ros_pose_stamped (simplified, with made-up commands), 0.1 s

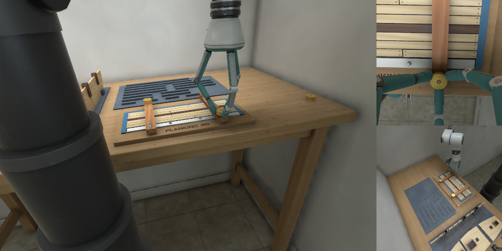R 243 -251 864, -1 0 -100, -24 -97 0, 20, tips 0 -17 199, 14 8 199, -14 8 199. Base. Camera -201 -196 1070, 87 6 -49, 4 -100 -6
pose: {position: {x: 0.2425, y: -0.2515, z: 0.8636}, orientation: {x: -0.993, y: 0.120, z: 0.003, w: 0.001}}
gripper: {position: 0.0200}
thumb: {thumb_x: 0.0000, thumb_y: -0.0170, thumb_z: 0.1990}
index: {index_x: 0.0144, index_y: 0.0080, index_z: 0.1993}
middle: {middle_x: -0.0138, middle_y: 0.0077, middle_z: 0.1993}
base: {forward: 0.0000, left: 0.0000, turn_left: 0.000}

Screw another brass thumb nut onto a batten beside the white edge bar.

pose: {position: {x: 0.2422, y: -0.2517, z: 0.8637}, orientation: {x: -0.913, y: 0.409, z: 0.003, w: 0.002}}
gripper: {position: 0.0050}
thumb: {thumb_x: 0.0000, thumb_y: -0.0087, thumb_z: 0.1960}
index: {index_x: 0.0022, index_y: 0.0029, index_z: 0.1954}
middle: {middle_x: -0.0037, middle_y: 0.0018, middle_z: 0.1952}
